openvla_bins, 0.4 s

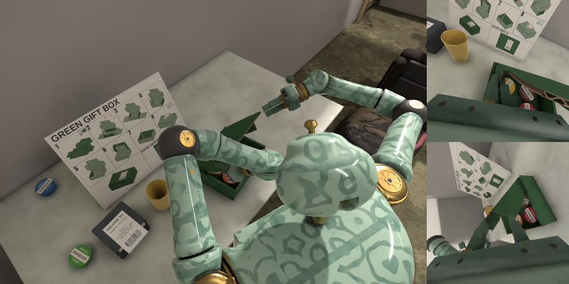R 204 -119 973, -86 46 24, 39 27 88, 45. L 20 76 896, -66 5 75, 50 -71 49, 3. Base. Camera 1835, -1 -62 -79

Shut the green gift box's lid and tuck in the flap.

126 123 122 36 117 107 103 128 128 128 128 128 128 0 128 128 128
